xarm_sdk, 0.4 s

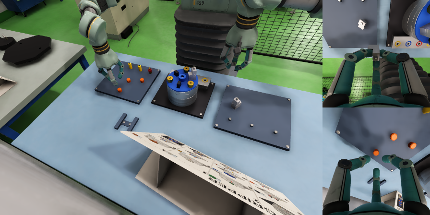R 529 -298 84, 0 0 -100, -16 99 0, 33, tips 0 -24 147, 21 12 147, -21 13 147. L 384 172 163, 0 0 -100, 49 -87 0, 14, tips 0 15 146, 14 -8 146, -11 -7 145. Base. Camera 937 171 590, -52 -32 -79, -41 91 -10
right.set_servo_cartesian([529.4, -297.5, 83.6, -180.0, 0.1, -170.6])
right.set_gripper_position(197)
right.move_thumb(0.0, -24.4, 146.8)
right.move_index(21.2, 12.1, 146.8)
right.move_middle(-21.1, 12.5, 146.9)
left.set_servo_cartesian([384.3, 171.5, 162.7, 179.9, 0.0, 29.3])
left.set_gripper_position(82)
left.move_thumb(0.0, 15.4, 146.2)
left.move_index(13.7, -8.2, 145.9)
left.move_middle(-11.3, -6.7, 145.2)
base.move(0.0, 0.0, 0.0)

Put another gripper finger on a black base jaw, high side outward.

right.set_servo_cartesian([529.8, -298.4, 83.0, -180.1, 0.1, -170.6])
right.set_gripper_position(196)
right.move_index(21.0, 12.2, 146.8)
right.move_middle(-20.5, 12.1, 147.1)
left.set_servo_cartesian([409.2, 56.5, 206.7, 180.1, 0.1, 13.3])
left.set_gripper_position(0)
left.move_thumb(0.0, 8.0, 142.9)
left.move_index(6.1, -1.2, 141.2)
left.move_middle(-4.7, -2.8, 142.2)
